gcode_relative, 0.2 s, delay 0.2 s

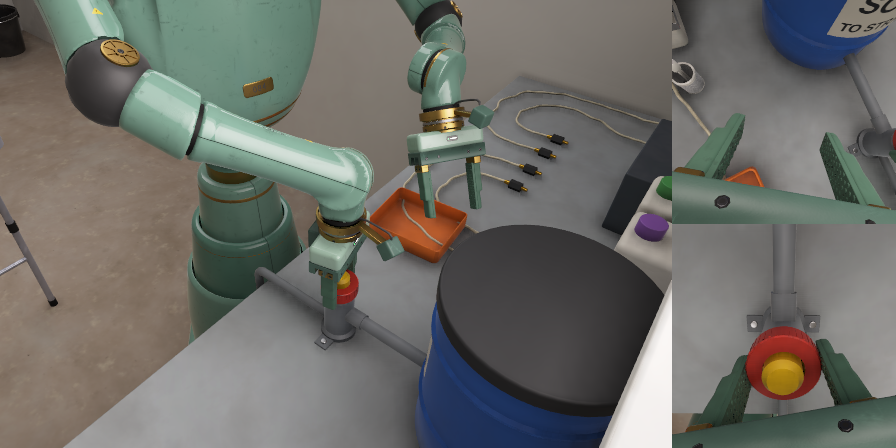R 468 -64 106, 0 0 -100, 47 -88 0, 58. L 498 140 189, 52 -19 -84, -32 -95 1, 70. Base. Camera 897 -400 714, -60 46 -66, 60 80 1

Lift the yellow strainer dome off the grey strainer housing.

T1 G91 G1 X0.3 Y0.5 Z0.0 A0.0 B0.0 C17.7 S47.4
